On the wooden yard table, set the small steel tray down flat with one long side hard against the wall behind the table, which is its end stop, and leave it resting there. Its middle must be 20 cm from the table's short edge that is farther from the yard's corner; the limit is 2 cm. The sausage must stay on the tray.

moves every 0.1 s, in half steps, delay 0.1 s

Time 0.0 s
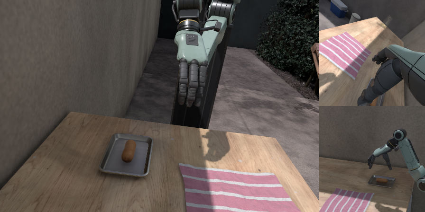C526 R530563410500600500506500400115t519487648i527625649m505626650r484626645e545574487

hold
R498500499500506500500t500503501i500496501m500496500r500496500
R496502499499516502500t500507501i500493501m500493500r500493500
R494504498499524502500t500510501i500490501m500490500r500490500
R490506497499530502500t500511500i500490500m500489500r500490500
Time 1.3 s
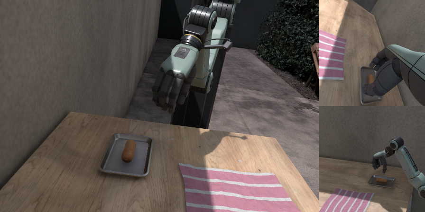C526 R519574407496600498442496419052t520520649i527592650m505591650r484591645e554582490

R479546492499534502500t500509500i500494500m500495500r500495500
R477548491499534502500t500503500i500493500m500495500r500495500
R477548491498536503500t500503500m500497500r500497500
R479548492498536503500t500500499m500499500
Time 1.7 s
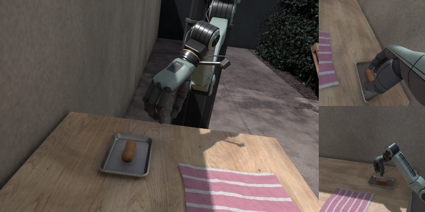C526 R515583405495600498424495435037t520527649i527583650m505584650r484584645e557584491

R479548495498536503500t500507499i500496499m500498500
R479548495498536503500t500501500i500500499m500499500
R483544493498536503500i500500499
R486540495498536503500t500499500i500502500
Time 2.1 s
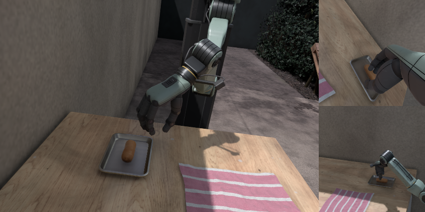C526 R509595403492600498408492462032t520530649i527581649m505582650r484582645e560585491

R489536495498536503500
R492532497498536503500t500501500
R496524499499530502500
R500514500499522502500
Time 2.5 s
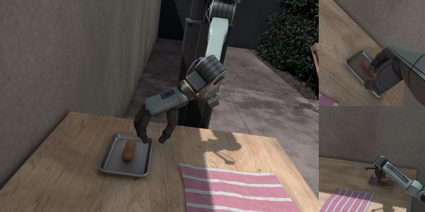C526 R507603403490599499401490488032t520530648i527581650m505582650r484582645e562582488

R500506500499512502500
hold
hold
R500504500i500501500
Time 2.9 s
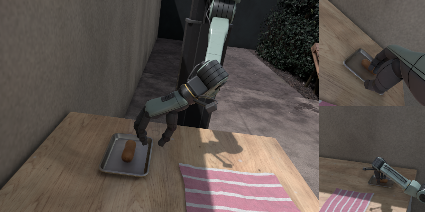C526 R507603403489599499401489493032t520530649i527581650m505582650r484582645e562581487

R498518499t500503500i500497500m500496500r500496500
R497534498500498500500t500504500i500496500m500495500r500495500
R498544499t500504500m500495500r500495500
R497546500500498500500t500504500i500496500m500495500r500495500
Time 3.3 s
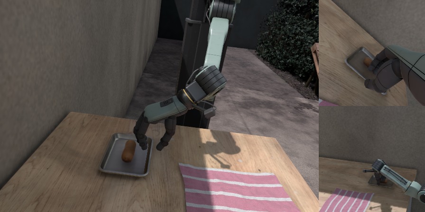C526 R507609402489599499401489493026t520533649i527579650m505578650r484578645e562582488

R497536500t500504500i500496500m500495500r500495500
R500524500i500496500m500495500r500495500
R502512501t500504500i500496500m500495500r500495500
Rt500504500i500496500m500495500r500495500
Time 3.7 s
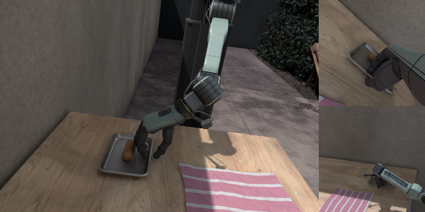C526 R507616403489599499401489492016t520538649i527574650m505572650r484573646e562585490

Rt500504500i500496500m500495500r500495500
Rt499504500i500495500m500495500r500495500
Rt499504500i500495500m500494500r500495500
Rt500504500i500495500m500499499r500495500
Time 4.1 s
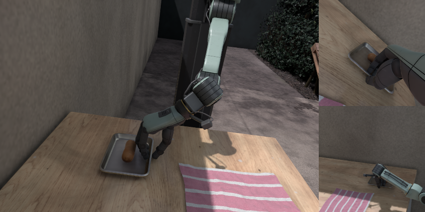C526 R507616403489599499401489492007t520542649i527569650m505566650r484566646e562585491

Rt501505499i500498499m500498499
Rt501512496i500495498m500497498
Rt502517494i500492497m500495498
Ri500492496
R497500500t501516494i499490496m501493497r500497499
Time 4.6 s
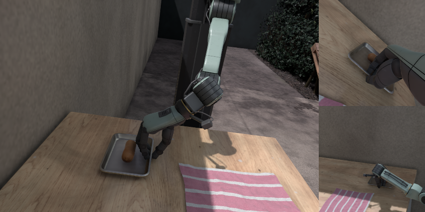C526 R507616403489599499401489492004t520544648i527568650m505566650r484563646e562585491

R492500501
R485500504
R471500509t501516495
R459500512
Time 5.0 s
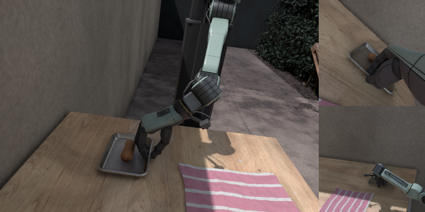C526 R505616403489599499401489492003t520544648i527568650m506565650r484561645e562585491

R449500515
R441500516
R433500518
R426500520
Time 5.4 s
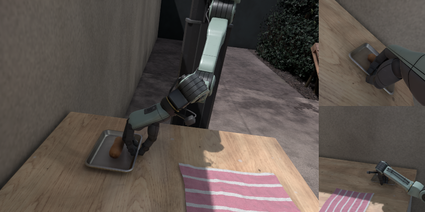C526 R492616406489599499401489492003t520544648i527568650m506565650r484561645e554584492

R423500520
R425500522498502499500
R426500520
R425500517
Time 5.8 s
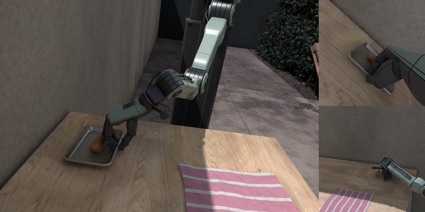C526 R477616411490600499401490492003t520544648i527568650m506565650r484561645e548583494

R431500516
R437500515
R446500513
R456500510
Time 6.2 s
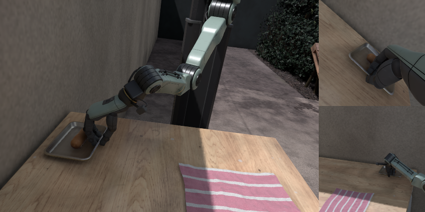C526 R462616414490600499401490493003t520544649i527568650m506565650r484560645e540579494

R469500505
R479500502
hold
Rt500517494m500495498
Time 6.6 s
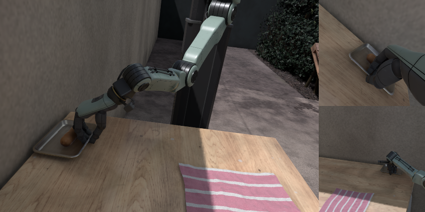C526 R454616416490600499401490493003t520544649i527568650m506564650r484560645e536576494

hold
hold
R497500500500498500500
R493500500500492500500
R490500500500490500500
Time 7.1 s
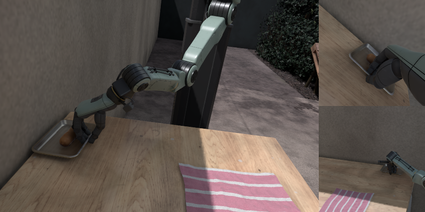C526 R453616416490599499401490491003t520544648i527568650m505565650r484560645e535576495

R489500502
R489500502
R489500502
R487500501
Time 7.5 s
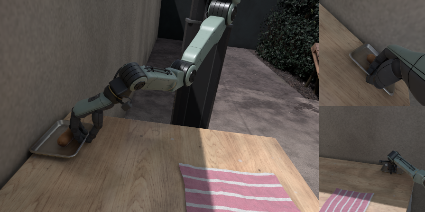C526 R451616416490600499401490488003t520544648i527568650m505564650r484560645e534576495

R486500499
R503500500
R504500501t499518494i500493498m500498499r500499500
hold
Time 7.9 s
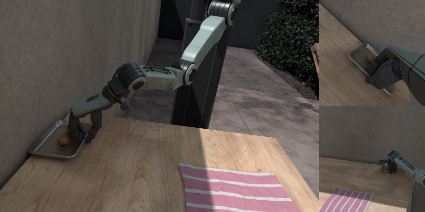C526 R451616416490600499401490488003t520543649i527567649m505564650r484560645e534576495

hold
R499502502
hold
Rt499509497i500496498m500498499
